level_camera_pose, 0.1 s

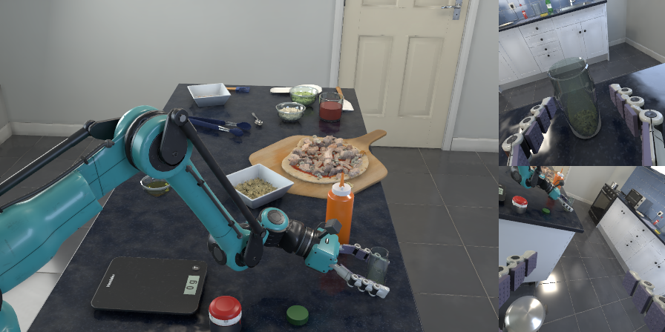R -52 502 269, 58 37 72, 81 -29 -50, 116. L 280 725 887, 91 35 -21, -23 0 -97, 80. Camera 763, 0 46 89, 100 0 0
R487625317558537572581471450116 L570681472591535479477500403080

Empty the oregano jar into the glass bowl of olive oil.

L570681472591535479478500403040
